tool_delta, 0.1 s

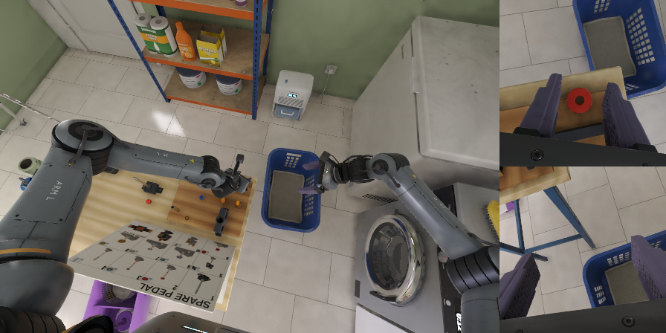R 210 750 242, -64 76 12, 30 11 95, 94. L -26 807 264, 27 88 40, 83 0 -55, 43. Base. Camera 844, 0 93 36, 100 0 0

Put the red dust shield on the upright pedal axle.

R500500500 L497499507
